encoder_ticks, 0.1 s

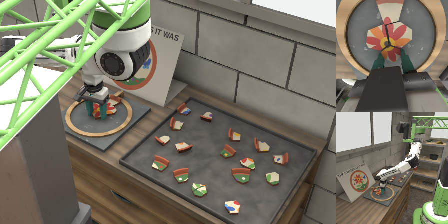R joints -90 78 124 92 -74 -58 -8, 623 283 886, 0 0 -100, -3 -100 0, 47. Torso joints 594. Base. Camera -504 -438 1970, 72 27 -63, 36 -93 1
1023,2931,3454,3090,1202,1388,1957,47,594,0,0,2048

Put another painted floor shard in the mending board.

1025,2927,3455,3084,1204,1391,1959,37,594,0,0,2048
